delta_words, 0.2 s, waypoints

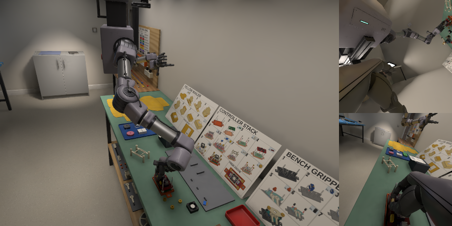R -2 676 701, -26 96 -2, -10 -1 100, 0, tips 15 36 124, 21 57 125, 5 45 63, -12 43 56, -28 41 51. L 20 310 1456, 87 -18 -46, 49 39 78, 96, tips 15 12 123, 26 -105 124, 5 -106 125, -16 -106 122, -40 -102 103. Base. Camera 727, 3 44 90, 100 -7 0

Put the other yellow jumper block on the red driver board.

R left 1 down 1 away 2 tipnear 3 tipright 2 open 1t505519493i499481492m500500500r500500500l500500500 L right 0t500500500i500500500m500500500 B500500500
